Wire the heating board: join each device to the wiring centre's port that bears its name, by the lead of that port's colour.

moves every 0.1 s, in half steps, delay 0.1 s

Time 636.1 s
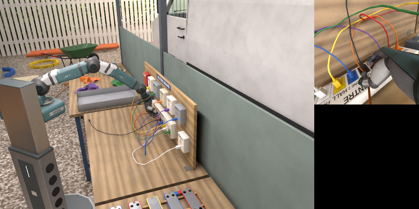C524 R490703658565565461477566571014t517526606i518568608m506543574e395598639

R437416480507520506500
R427424478509526506500
R417436478511530506500
R412456481513534507500
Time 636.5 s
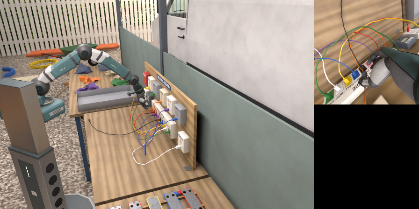C524 R477688654557569456486561578014t517526606i518568608m506543574e388582637

R412476483513536507500
R415496488513536507500
R416510492515536507500
R417522497515536505500
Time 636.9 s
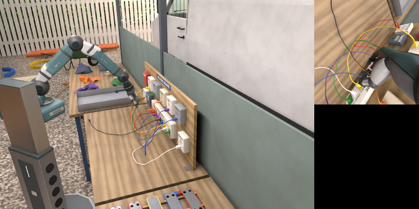C524 R458684651542576450504553585014t517526606i518568608m506543574e378568634

R418530501515534505500
R419536505515534505500
R418544509515534505500
R419548515518534504500
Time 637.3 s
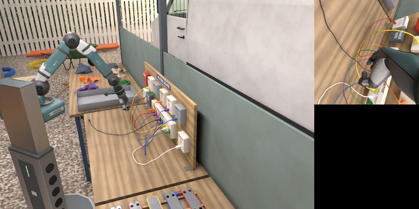C524 R440691651526583451525544586014t517526606i518568608m506543574e373563634

R418552521518534504500
R416554527518532504500
R415556533520530504500
R414556537520530502500
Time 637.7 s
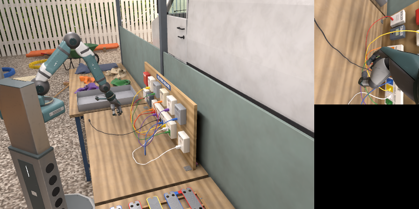C524 R422703655513589457544533583014t517526606i518568608m506543574e372564638

R416554541522528503500
R416552548522526503500
R417550552524524503500
R417548556523520505500
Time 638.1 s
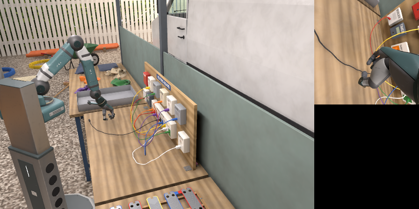C524 R404714664504595470560522577014t517526606i518568608m506543574e374570646

R418546560525518505500
R420542567527518506500
R420538569527516508500
R421534571527514508500
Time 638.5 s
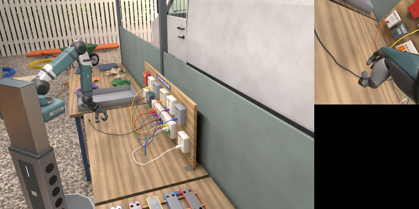C524 R387724677497599488570510571014t517526606i518568608m506543574e373579660

R425530574529512510500
R426526578530512513500
R428524581532512513500
R430520581532512515500
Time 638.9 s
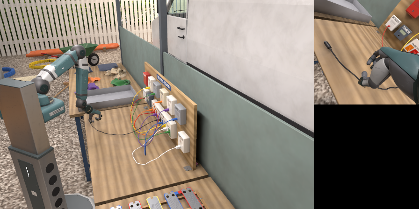C524 R371730694489599510575502566014t517526606i518568608m506543574e367589675

R436518578531512517500
R443518574531512519500
R451518565531514519500
R462524551529514518500
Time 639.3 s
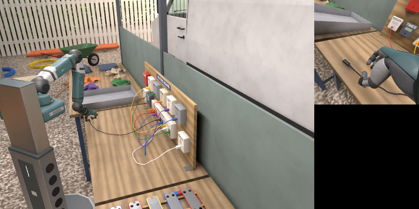C524 R358734710479592533581498559014t517526606i518568608m506543574e357599687

R474526535525514518500
R486518517514510511500
R495506505505504505500
hold
